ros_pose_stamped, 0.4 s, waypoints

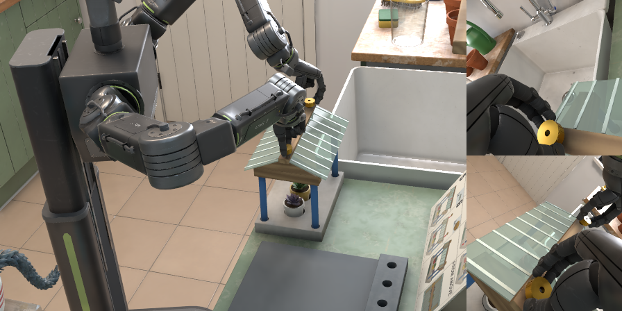R 424 -151 236, 0 0 -100, 14 99 0, 22, tips 13 22 105, 20 57 106, 5 56 106, -8 34 56, -18 33 50. L 496 51 236, 0 0 -100, -90 -43 0, 22, tips 12 -22 104, 20 -56 105, 6 -57 105, -8 -34 55, -18 -33 50. Base. Camera 385 -1449 1043, -5 84 -53, 100 0 -8
right_pose: {position: {x: 0.4243, y: -0.1510, z: 0.2360}, orientation: {x: 0.070, y: 0.998, z: 0.001, w: 0.001}}
right_gripper: {position: 0.0223}
right_thumb: {thumb_x: 0.0127, thumb_y: 0.0217, thumb_z: 0.1049}
right_index: {index_x: 0.0202, index_y: 0.0566, index_z: 0.1058}
right_middle: {middle_x: 0.0054, middle_y: 0.0565, middle_z: 0.1057}
right_ring: {ring_x: -0.0079, ring_y: 0.0338, ring_z: 0.0557}
right_little: {little_x: -0.0176, little_y: 0.0330, little_z: 0.0497}
left_pose: {position: {x: 0.4956, y: 0.0505, z: 0.2361}, orientation: {x: 0.846, y: -0.533, z: -0.001, w: 0.001}}
left_gripper: {position: 0.0224}
left_thumb: {thumb_x: 0.0125, thumb_y: -0.0216, thumb_z: 0.1042}
left_index: {index_x: 0.0203, index_y: -0.0563, index_z: 0.1052}
left_middle: {middle_x: 0.0056, middle_y: -0.0570, middle_z: 0.1052}
left_ring: {ring_x: -0.0081, ring_y: -0.0338, ring_z: 0.0553}
left_little: {little_x: -0.0178, little_y: -0.0330, little_z: 0.0501}
base: {forward: 0.0000, left: 0.0000, turn_left: 0.000}

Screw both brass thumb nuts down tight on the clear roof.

right_pose: {position: {x: 0.4251, y: -0.1513, z: 0.2350}, orientation: {x: 0.245, y: 0.970, z: -0.002, w: 0.002}}
right_gripper: {position: 0.0043}
right_thumb: {thumb_x: 0.0137, thumb_y: 0.0341, thumb_z: 0.1009}
right_index: {index_x: 0.0193, index_y: 0.0516, index_z: 0.1034}
right_middle: {middle_x: 0.0055, middle_y: 0.0505, middle_z: 0.1029}
right_ring: {ring_x: -0.0079, ring_y: 0.0338, ring_z: 0.0525}
right_little: {little_x: -0.0176, little_y: 0.0330, little_z: 0.0477}
left_pose: {position: {x: 0.4942, y: 0.0490, z: 0.2355}, orientation: {x: 0.730, y: -0.684, z: -0.003, w: 0.001}}
left_gripper: {position: 0.0058}
left_thumb: {thumb_x: 0.0137, thumb_y: -0.0316, thumb_z: 0.1022}
left_index: {index_x: 0.0196, index_y: -0.0527, index_z: 0.1042}
left_middle: {middle_x: 0.0051, middle_y: -0.0530, middle_z: 0.1040}
left_ring: {ring_x: -0.0081, ring_y: -0.0338, ring_z: 0.0523}
left_little: {little_x: -0.0169, little_y: -0.0330, little_z: 0.0479}
